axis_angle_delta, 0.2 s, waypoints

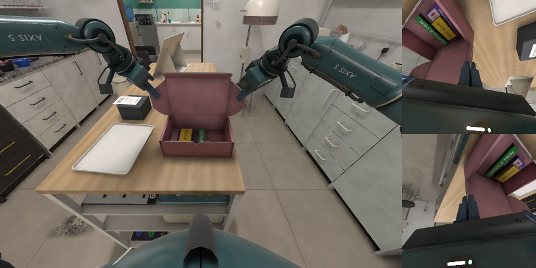R 563 -138 1028, 41 33 -85, -66 75 -3, 3. L 574 157 1030, 40 -36 -85, 71 71 3, 3. Base. Head 0 41. Camera 114 0 1252, 75 0 -66, 0 -100 0

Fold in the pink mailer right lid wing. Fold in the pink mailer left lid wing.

right position: -0.7 0.6 -0.1; rotation: 0.06 -0.11 -0.99 9.1; gripper: 0.4
left position: -0.7 -0.6 -0.1; rotation: -0.05 -0.16 0.98 9.1; gripper: 0.3
base: 0.0 0.0 0.0
head: -0.1 0.0
